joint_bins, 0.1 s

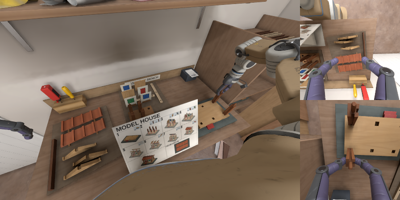R joints 98 57 -134 39 -68 32 -14, 355 -651 150, 0 1 -100, -1 100 1, 14, tips 0 -15 145, 0 16 146. L joints 147 42 -123 124 -75 38 76, 308 294 367, 0 0 -100, -1 100 0, 60, tips 0 38 146, 0 -38 147. Torso joints 631. Base. Head -21 50. Camera 87 -29 646, 60 -23 -77, -36 -93 0

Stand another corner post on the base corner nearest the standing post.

121 126 136 119 124 127 122 0 128 128 128 128 128 128 128 128 128 127 128 128 128 122 128 128 128 128 128 128 127 128 128 128 128 128
